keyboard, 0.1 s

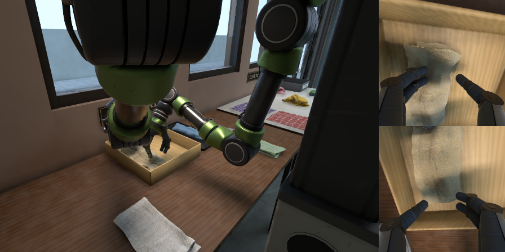R -118 465 764, -3 100 -4, 66 5 75, 53, tips 0 -36 145, 12 35 147, -12 35 147. L -218 496 881, 4 100 9, 65 -10 75, 53, tips 0 36 146, 12 -35 146, -12 -34 147. Base. Camera 546, 2 41 91, 100 -4 0

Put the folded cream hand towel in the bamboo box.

L> f3
